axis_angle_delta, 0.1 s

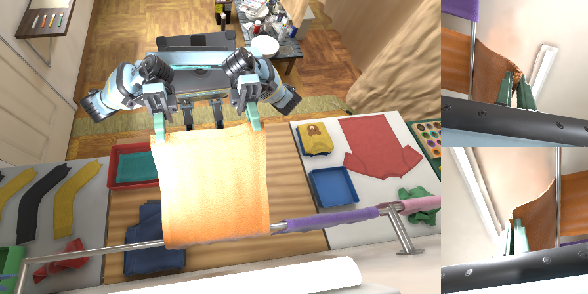R 604 -139 1401, 100 0 -2, -2 0 -100, 3. L 608 89 1398, 100 0 -3, 3 1 100, 10. Base. Camera 851 -51 1835, -42 9 -90, 17 98 2

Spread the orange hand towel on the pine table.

right position: 0.0 -0.1 -0.1; rotation: 0.09 0.98 -0.18 0.1; gripper: 0.0
left position: 0.0 0.0 0.0; gripper: 0.6
base: -5.2 0.1 0.0
